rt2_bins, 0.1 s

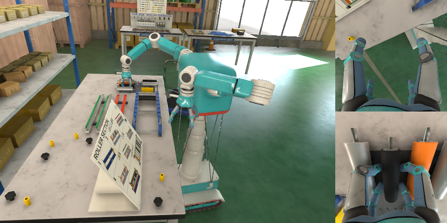R 480 -444 878, 1 0 -100, -82 -57 -1, 49, tips 0 -31 123, 31 0 122, 0 31 123, -31 0 123. L 275 420 1066, 0 0 -100, 21 -98 0, 126, tips 0 73 123, 73 0 123, 0 -73 123, -73 0 123. Base. Camera 586 1228 1586, -24 -84 -49, -97 24 6

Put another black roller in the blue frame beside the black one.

0 128 128 134 128 128 128 186 128 128 128 128 128 128 128 128 128 128 128 128 128 128 128 128 128 128 0 128 128 128 128 128 128 128 128 128 128 128 128 128 128 128
